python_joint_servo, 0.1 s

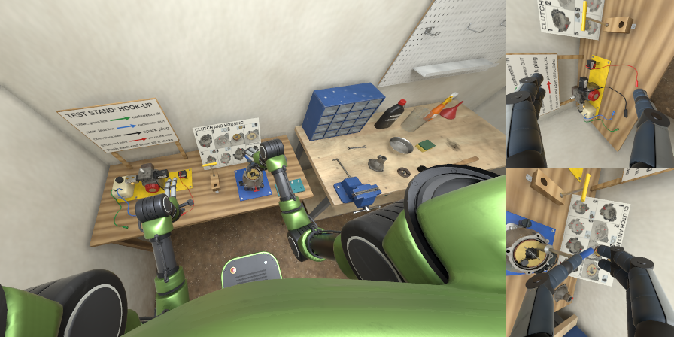R joints -8 5 111 6 -103 -22, 591 -94 1139, 69 42 -59, 51 31 81, 22, tips 0 -20 146, 12 19 147, -12 19 147. L joints 4 -18 136 0 -108 0, 447 247 1147, 76 5 -64, -64 -4 -76, 126, tips 0 75 145, 12 -74 147, -12 -74 147. Torso joints 842. Base. Head -12 58. Camera 99 -14 1834, 52 -11 -85, -21 -98 0
right.servo_j([-0.138, 0.090, 1.929, 0.100, -1.797, -0.376])
right.gripper.move(0.022)
right.move_thumb(0.000, -0.020, 0.146)
right.move_index(0.012, 0.019, 0.147)
right.move_middle(-0.012, 0.019, 0.147)
left.servo_j([0.075, -0.308, 2.375, 0.003, -1.893, -0.006])
left.gripper.move(0.126)
left.move_thumb(0.000, 0.075, 0.145)
left.move_index(0.012, -0.074, 0.147)
left.move_middle(-0.012, -0.074, 0.147)
torso.move(0.842)
base.move(0.000, 0.000, 0.000)
head.move(-0.208, 1.014)

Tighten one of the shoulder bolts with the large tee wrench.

right.servo_j([0.026, 0.239, 1.733, 0.236, -1.869, -1.113])
right.move_thumb(0.000, -0.019, 0.146)
right.move_middle(-0.012, 0.020, 0.146)
left.servo_j([0.074, -0.308, 2.374, 0.002, -1.893, -0.004])
